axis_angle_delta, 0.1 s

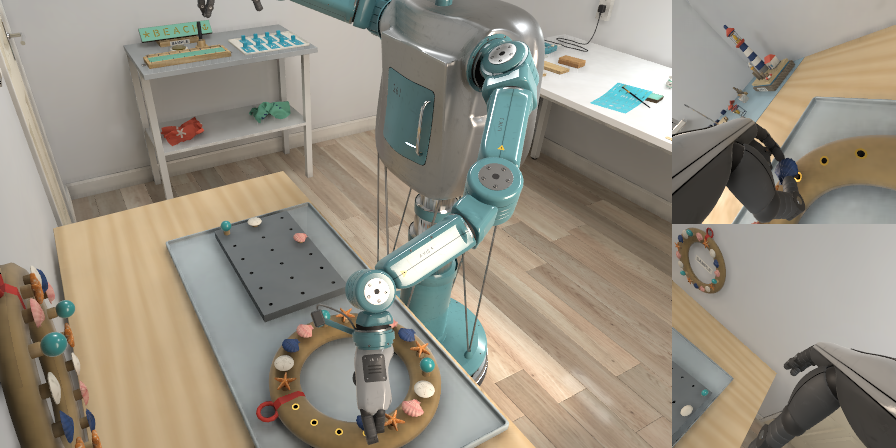R 490 -170 535, 0 -1 -100, 100 0 0, 96, tips 15 -12 123, 21 106 124, 4 106 125. L 558 586 57, 1 2 -100, -34 -94 -2, 15, tips 17 -25 107, 18 -66 107, 6 -45 65. Base. Camera 838 1033 820, -37 -73 -57, -89 45 0

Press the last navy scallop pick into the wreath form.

right position: 0.0 0.0 0.0
left position: 0.0 0.0 -1.0; rotation: 0.70 -0.43 -0.57 0.1; gripper: 1.2; thumb: 0.0 -0.1 -0.1; index: 0.1 0.3 -0.1; middle: 0.0 0.1 0.1
